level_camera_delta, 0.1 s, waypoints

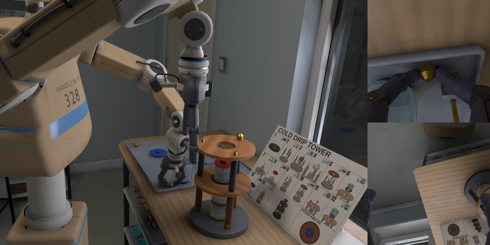R 25 277 678, 0 100 0, -10 0 100, 126, tips 0 -74 146, 0 74 147. L -20 662 1183, -9 95 30, -96 0 -28, 16, tips 0 16 147, 0 -17 147. Base. Camera 687, 2 33 95, 100 -5 0

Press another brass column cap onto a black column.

R500500500i500500500 L501486501500500500484t500477487i500534480
